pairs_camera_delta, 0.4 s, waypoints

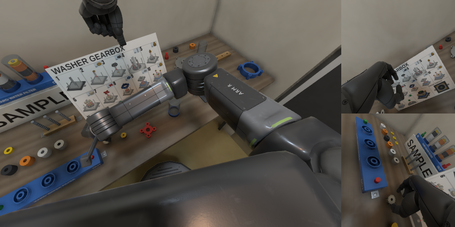R -282 104 533, 1 43 90, -97 -21 11, 21, tips 15 22 124, 15 72 125, 6 43 74, -10 40 66, -21 39 59. L -151 -207 372, 0 49 87, 60 70 -39, 6, tips 17 -32 106, 18 -62 108, 6 -44 75, -10 -40 66, -22 -39 59. Base. Head -12 59. Camera 566, 1 -49 -87

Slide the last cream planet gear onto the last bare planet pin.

R: position x=+2 y=+14 z=+27 grip=-1 thumb thumb_x=+0 thumb_y=+1 thumb_z=+0 index index_x=+0 index_y=-1 index_z=+0 middle middle_x=+0 middle_y=+0 middle_z=+0 ring ring_x=+0 ring_y=+0 ring_z=+0 little little_x=+0 little_y=+0 little_z=+0 | L: position x=+0 y=+0 z=+0 grip=-1 thumb thumb_x=+0 thumb_y=+0 thumb_z=+0 index index_x=+0 index_y=+0 index_z=+0 middle middle_x=+0 middle_y=+0 middle_z=+0 ring ring_x=+0 ring_y=+0 ring_z=+0 little little_x=+1 little_y=+0 little_z=+0 | base forward=+0 left=+0 turn_left=+0.0
